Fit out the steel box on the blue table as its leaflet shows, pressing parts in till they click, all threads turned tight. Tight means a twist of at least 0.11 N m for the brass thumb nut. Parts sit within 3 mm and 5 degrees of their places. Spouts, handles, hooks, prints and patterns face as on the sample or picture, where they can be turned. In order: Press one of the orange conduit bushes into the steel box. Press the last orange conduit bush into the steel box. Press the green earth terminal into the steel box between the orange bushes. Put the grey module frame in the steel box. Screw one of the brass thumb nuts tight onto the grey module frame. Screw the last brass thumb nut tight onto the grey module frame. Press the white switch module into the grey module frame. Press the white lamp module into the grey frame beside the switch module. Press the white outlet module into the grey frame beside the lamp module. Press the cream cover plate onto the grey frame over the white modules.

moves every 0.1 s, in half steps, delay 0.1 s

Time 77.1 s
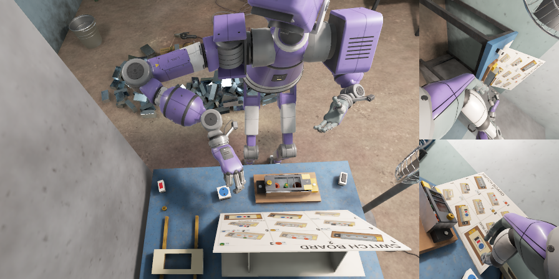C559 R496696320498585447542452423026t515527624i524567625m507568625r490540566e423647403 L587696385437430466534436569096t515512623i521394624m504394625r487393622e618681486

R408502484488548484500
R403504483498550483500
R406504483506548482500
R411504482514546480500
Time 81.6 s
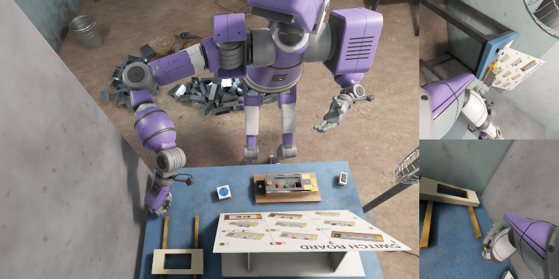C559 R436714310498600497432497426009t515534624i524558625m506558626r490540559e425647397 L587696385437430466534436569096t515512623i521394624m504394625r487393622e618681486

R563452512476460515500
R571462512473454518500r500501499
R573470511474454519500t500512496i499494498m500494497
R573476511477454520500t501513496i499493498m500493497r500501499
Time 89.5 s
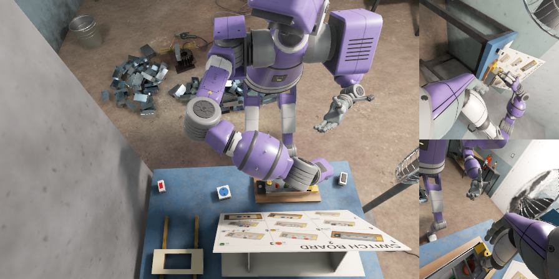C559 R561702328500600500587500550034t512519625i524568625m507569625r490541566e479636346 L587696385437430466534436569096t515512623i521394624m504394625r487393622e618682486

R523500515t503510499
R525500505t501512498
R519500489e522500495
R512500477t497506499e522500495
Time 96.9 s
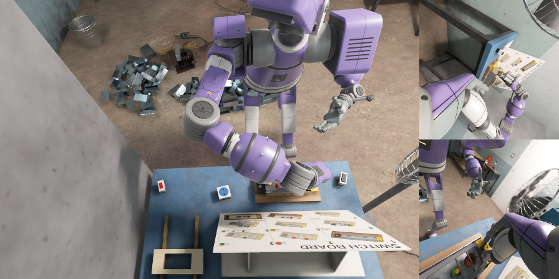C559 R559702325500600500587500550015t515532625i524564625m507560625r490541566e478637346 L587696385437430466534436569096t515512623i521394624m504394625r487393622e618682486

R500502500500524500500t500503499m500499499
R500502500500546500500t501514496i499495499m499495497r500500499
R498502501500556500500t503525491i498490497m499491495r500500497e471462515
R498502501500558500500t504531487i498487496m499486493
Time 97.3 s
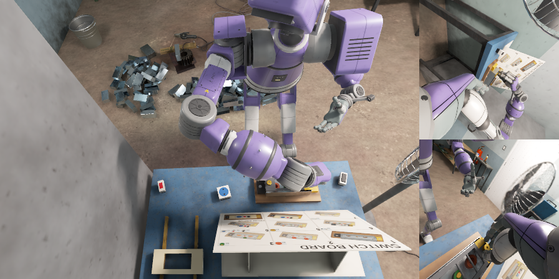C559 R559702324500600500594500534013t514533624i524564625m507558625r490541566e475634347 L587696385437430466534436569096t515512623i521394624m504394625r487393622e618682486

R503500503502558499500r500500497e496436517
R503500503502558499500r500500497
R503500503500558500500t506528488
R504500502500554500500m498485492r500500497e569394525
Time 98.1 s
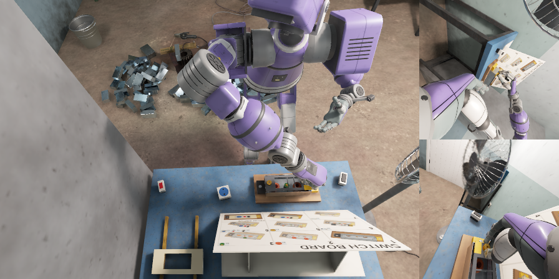C559 R558703324500600500594500465008t512536624i523559624m507558625r490541558e484606355 L587696385437430466534436569096t515512623i521394624m504394625r487393622e618682486

hold
R504500502t508528488r500501499e492510497
Re478522493
Re470534489
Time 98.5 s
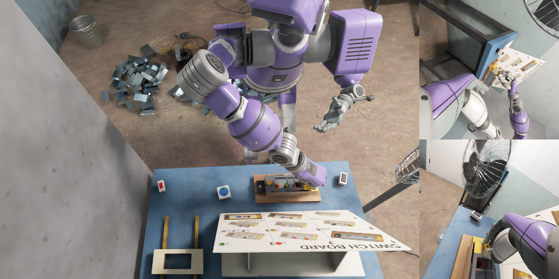C559 R558703324500600500594500465008t514536624i523560624m507558625r490542556e483607355 L587696385437430466534436569096t515512623i521394624m504394625r487393622e618682486

Re464544489
Re458554488
Re458564488
Re460570490
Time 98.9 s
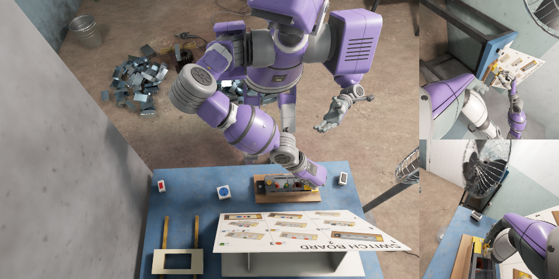C559 R558703324500600500594500465008t514536624i523560624m507558625r490543556e475615352 L587696385437430466534436569096t515512623i521394624m504394625r487393622e618682486

R504500502500502500500e465566493
R503500503500520500500e482536497
R503502503500542500500e497518497
R504502502500552500500t508528488m498484492
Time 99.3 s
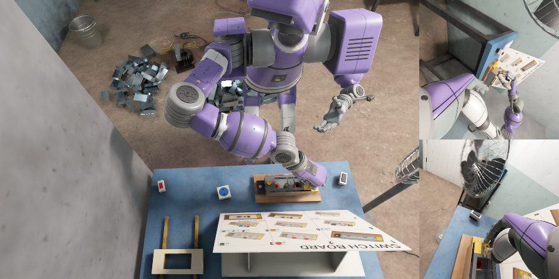C559 R558703324500600500592500460008t514536624i523560624m507558625r490543556e469627351 L587696385437430466534436569096t515512623i521394624m504394625r487393622e618682486

R504500502500552500500
R504500502500536500500
hold
Ri498490496m500487493
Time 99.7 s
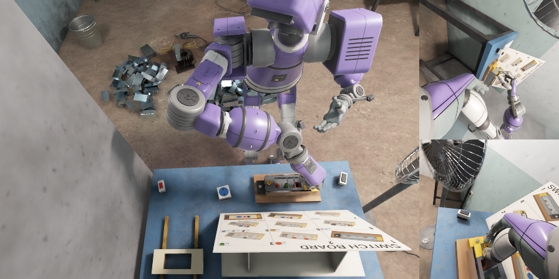C559 R558703325500600500573500432007t516536624i523560624m506556625r490543556e469629350 L587696385437430466534436569096t515512623i521394624m504394625r487393622e618682486

R506500500500500500500
Rt504523491i499492497m499490495
R504500502t501509497i500496499m499496498
R503500503t499500500i501500500m499500500
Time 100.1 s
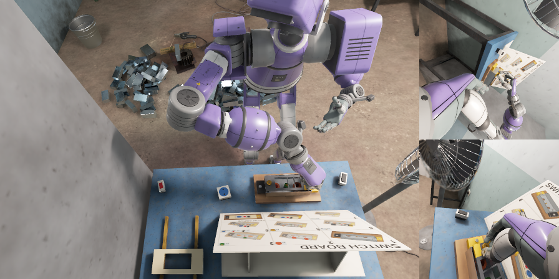C559 R558703324500600500572500431008t517536624i523561624m507556625r490543556e469629350 L587696385437430466534436569096t515512623i521394624m504394625r487393622e618682486

R500500500t500499500i500501500m500501500
R500498500t500498500i499502500m500502500
R500486500t500498500i499502500
R503472500500502500500t500494499i500505500m500506499r500500501
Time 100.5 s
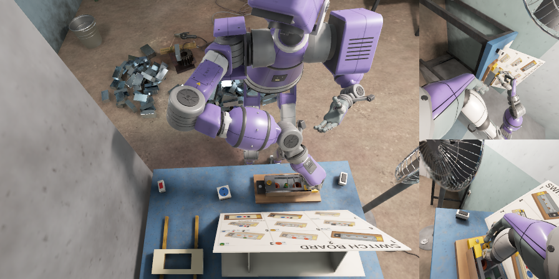C559 R558702325500600500572500431012t516534624i524562624m506558625r490543556e469629350 L587696385437430466534436569096t515512623i521394624m504394625r487393622e618682486

R515466503499516498500t500489500i500512501m500513500r500499505
R531472505496530498500t500485500i500517501m500517500r500497506e538486489
R543484508495542497500t499484501i500518501m500517501r500498507e560492480
R549494508496548495500t499489500i500510500r500499505e575498477
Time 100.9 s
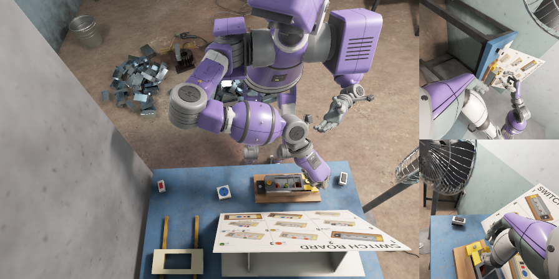C559 R561696325501600499564499423033t516524624i523574625m506570625r490541560e472626350 L587696385437430466534436569096t515512623i521394624m504394625r487393622e618682486

R552500508496550495500i500503500r500500504e585506477
R552504508499552496500i500498500e592506481
R552504508499552496500
R553506510500552497500
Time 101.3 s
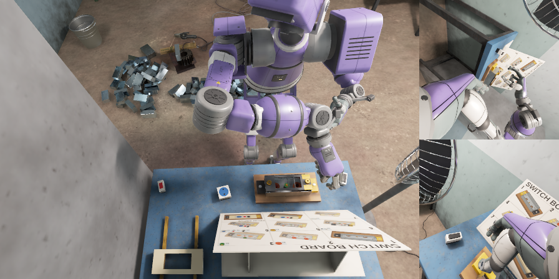C559 R572696327503600496532495405054t515513624i523583626m506581626r490540566e490627345 L587696385437430466534436569096t515512623i521394624m504394625r487393622e618682486

R553506507503550500500
R552512505506550500500e592542500 Le499500498
R551516507506548500500e588564504
R548524506505546503500e582576509
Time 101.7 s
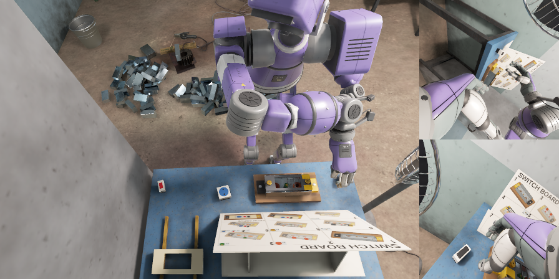C559 R584697328503600497494497400054t515513624i523582626m506581626r490540566e511632344 L587696385437430466534436569096t515512623i521394624m504394625r487393622e618682486

R538530507504536505500e570570514
R525530505503524503500e549550514
R513520502500514500500
hold
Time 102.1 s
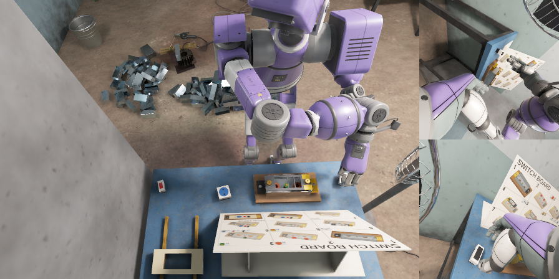C559 R592703330500600500467500406054t515513624i523582626m506581626r490540566e525646347 L587696385437430466534436569096t515512623i521394624m504394625r487393622e618682486

hold
hold
hold
R499516498e500520500
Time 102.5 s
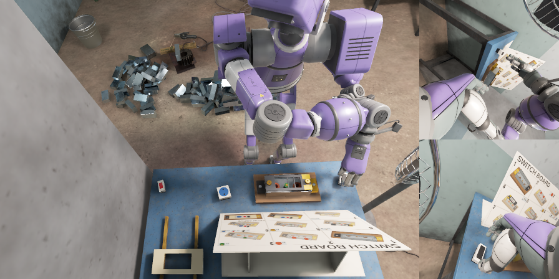C559 R592704330500600500465500406054t515513624i523582626m506581626r490540566e526647347 L587696385437430466534436569096t515512623i521394624m504394625r487393622e618682486

R499532498e498538501
R499538498e500540503
R500534500e501538504
R500528500e498534504
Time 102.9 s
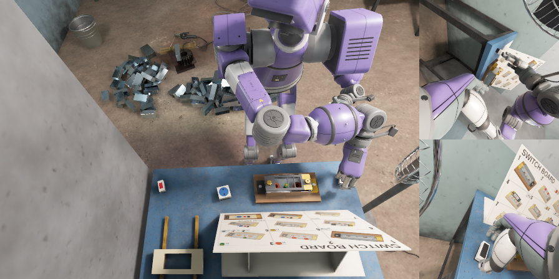C559 R592710330500600500465500406054t515513624i523582626m506581626r490540566e526653347 L587696385437430466534436569096t515512623i521394624m504394625r487393622e618682486

R500520500e500526503
R500510500e498512501
hold
R500500500498498501500
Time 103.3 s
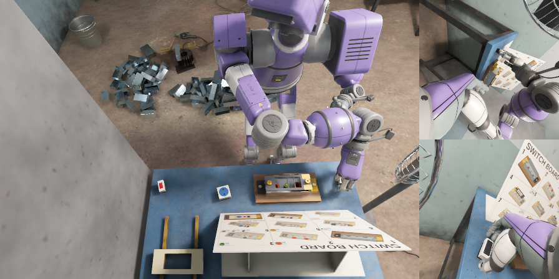C559 R592714330500600500465500406054t515513624i523582626m506581626r490540566e526658348 L587696385437430466534436569096t515512623i521394624m504394625r487393622e618682486

hold
R501500502500500500500t500503500i500497500m500497500
Rt500505500i500495500m500494500
Rt500505500
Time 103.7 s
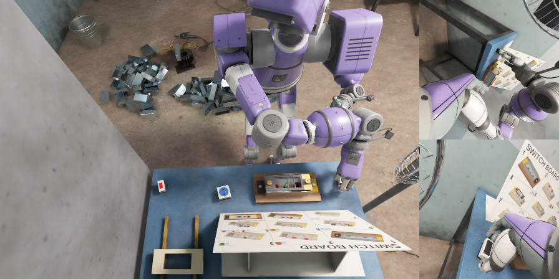C559 R592714330500600500465500406051t515514624i523580626m506579626r490540566e526658348 L587696385437430466534436569096t515512623i521394624m504394625r487393622e618682486

Rt500504500i500495500m500494500
Rt500504500i500494500m500494500
Rt500504500i500494500m500494500
Rt500499500i500494500m500500499
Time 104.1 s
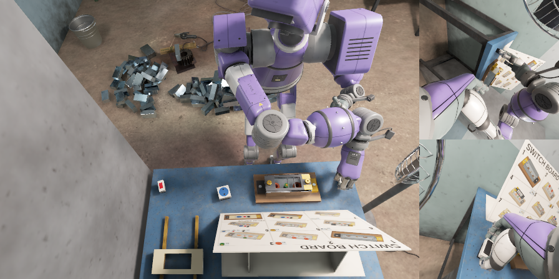C559 R592714330500600500465500406041t515518624i523574626m506573626r490540566e526658348 L587696385437430466534436569096t515512623i521394624m504394625r487393622e618682486

Rt500505499i500497499m500497498
R498496501t501516497i500494498m500493497r500500498
R494474502t502526494i499490497m500488496r500500497
R486448502499498498500t503527493i499488497m500487496
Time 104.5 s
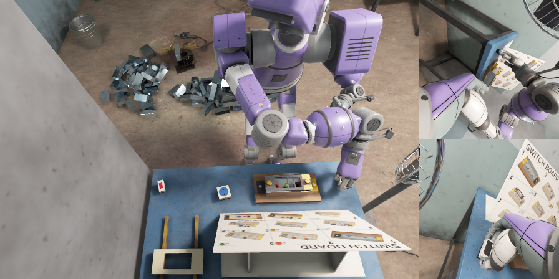C559 R592713330500600500465500406039t515518624i524572625m506572625r490540565e526658348 L587696385437430466534436569096t515512623i521394624m504394625r487393622e618682486

R464434502493494495500r500500497
R442428503491490492500i499487497r500500497
R425438504489486491500m499487496e407450477
R415448502488484492500i498487497r500501497e396420484
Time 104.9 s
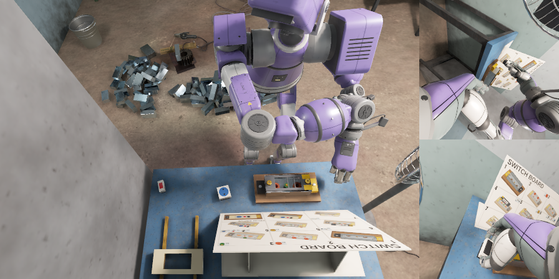C559 R583699331505600495470496405037t515519624i524572625m506572625r490540561e516653345 L587696385437430466534436569096t515512623i521394624m504394625r487393622e618682486

R407460499489480496500e390418494
R406470491494478502500e389446506
R406484480505476509500r500501497e385474514
R414500471515474514500e391486520
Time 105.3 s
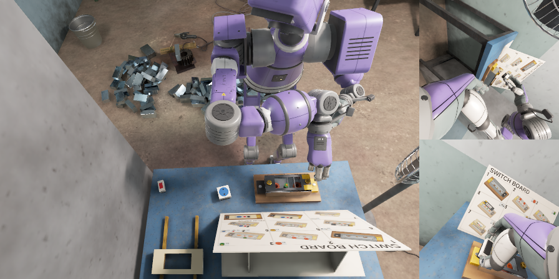C559 R563691329508599489485490402037t515519624i523572625m506571625r490541559e493638343 L587696385437430466534436569096t515512623i521394624m504394625r487393622e618682486

R437516473516478513500
R466524482513486510500
R487518490
hold
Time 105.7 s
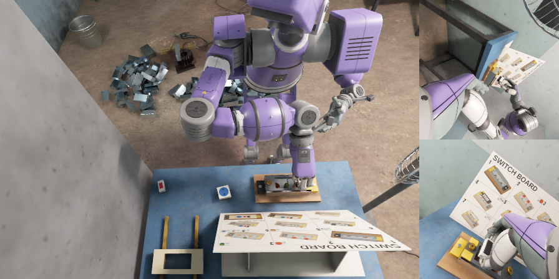C559 R551695325500600500500500400037t516519624i523572625m506571625r490542556e476638346 L587696385437430466534436569096t515512623i521394624m504394625r487393622e618682486

R500500500500500500500
hold
hold
Rt501526493m500487496r500501500
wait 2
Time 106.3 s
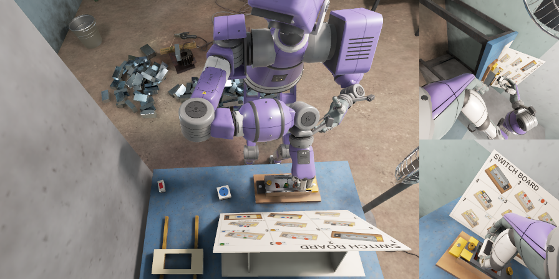C559 R551695325500600500500500400037t515519624i523572625m506571625r490543556e476638347 L587696385437430466534436569096t515512623i521394624m504394625r487393622e618682486

R502512499501498502500
R502524499504496502500
R500524497
R499520498500498500500
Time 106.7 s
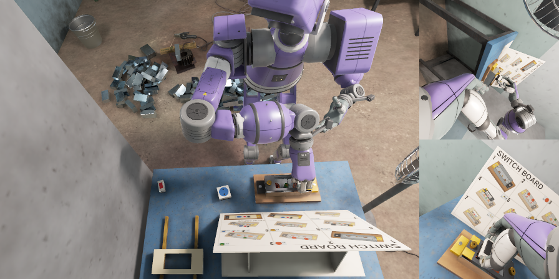C559 R551698325499600502501502400037t515520624i523572625m506571625r490543556e476639346 L587696385437430466534436569096t515512623i521394624m504394625r487393622e618682486

R500518500
R500518500
R500512500
hold
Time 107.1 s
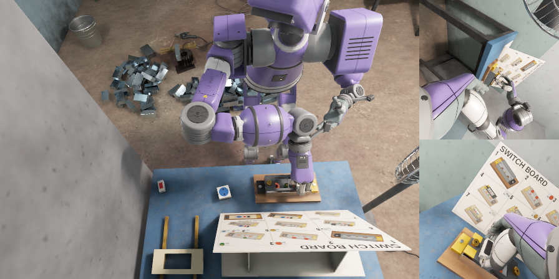C559 R551701324499600501502501400037t515520624i523572625m506571625r490543556e476642346 L587696385437430466534436569096t515512623i521394624m504394625r487393622e618682486

hold
R500508500t504537487i498482495m500481493
R500514500t504541484i498479494m500479492
R500518500t505543483i498478493m499477491
R500522500
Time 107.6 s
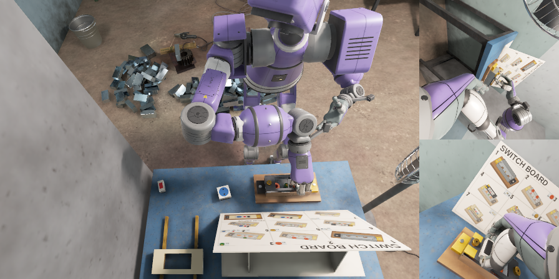C559 R551702324499600501502501400036t515520624i523571625m507571625r490543556e476642346 L587696385437430466534436569096t515512623i521394624m504394625r487393622e618682486

R500524500
R501526502
R500530500
R498532501
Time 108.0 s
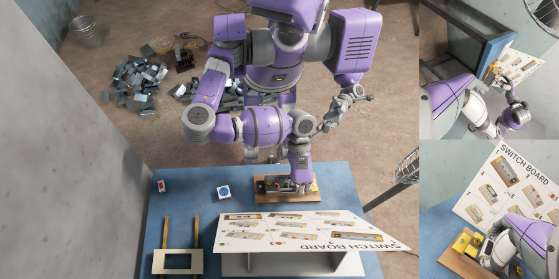C559 R551703324500600500502500400036t514519624i523570625m505570624r490543556e476643346 L587696385437430466534436569096t515512623i521394624m504394625r487393622e618682486

R500532503
R500534503
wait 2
R500500497t502524495i499489498m500489497
R502496499t501500500i500499500m500499500
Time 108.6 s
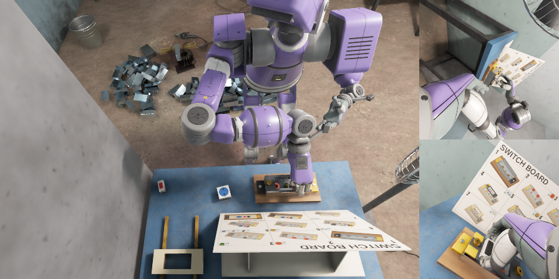C559 R551703324500600500502500400036t514519624i523570624m505570624r490543556e476644346 L587696385437430466534436569096t515512623i521394624m504394625r487393622e618682486

R502482499t500499500i500501500m500500499
R495464504t500500499i500502500m500502500
R467458507498496504500t500499500i500502500m500502500
R432466513499494508500t500496500i500505500m500505500r500499502e440472525
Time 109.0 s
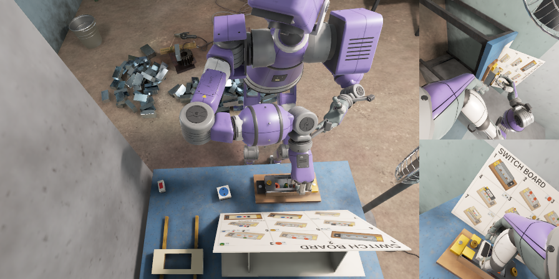C559 R550698324499600501503501400040t514517624i523572625m505571624r490543556e475642346 L587696385437430466534436569096t515512623i521394624m504394625r487393622e618682486

R408482516501492510500t500494500i500509500m500509500r500499505e418476539
R397494515501490510500i500507500m501508500r500497507e405484552
R393500513499490508500t501498500r500498506
R393504513499492508500m501502501r500499505
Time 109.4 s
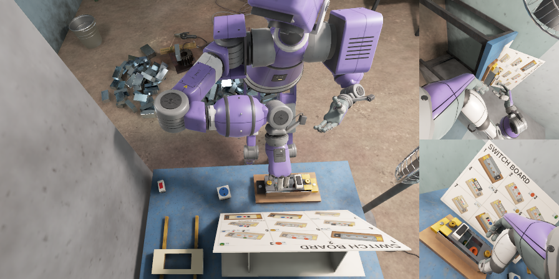C559 R530694327492600500509501400053t514512624i523580625m506580625r490541562e459637355 L587696385437430466534436569096t515512623i521394624m504394625r487393622e618681486

R390502510498492510500t501501501
R393504508499494508500
R389504506499494508500i501501501e424508599
R390506504499494508500e428508607
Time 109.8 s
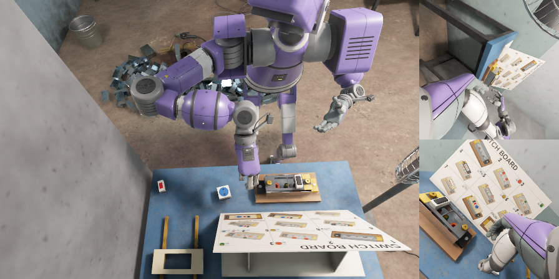C559 R506695329486599499514501401054t515512625i523580625m506581626r490540566e439639372 L587696385437430466534436569096t515512623i521394624m504394625r487393622e618681486

R390506504498494507500e444516609
R392506503500494506500e453518609
R391506502500494506500
R392506500498496507500
